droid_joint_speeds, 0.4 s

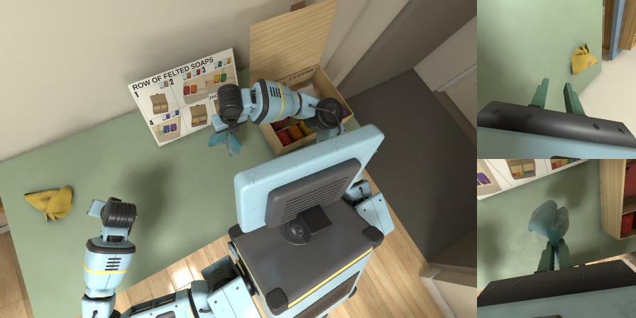R joints 143 7 -87 73 109 -104 73, 517 0 1055, -3 -3 -100, -8 -100 4, 10. L joints 139 83 -95 121 -117 96 -11, 478 504 975, 38 43 -81, 58 58 58, 30. Torso joints 341. Base. Camera 225 214 1868, 22 -23 -95, -48 -87 10

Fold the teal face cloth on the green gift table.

[0.14, 0.35, -0.21, 0.12, 0.18, -0.09, -0.28, 0.94, -0.01, 0.00, -0.01, 0.00, -0.01, -0.01, 0.01, 0.72, 0.003, 0.000, 0.000, 0.000]
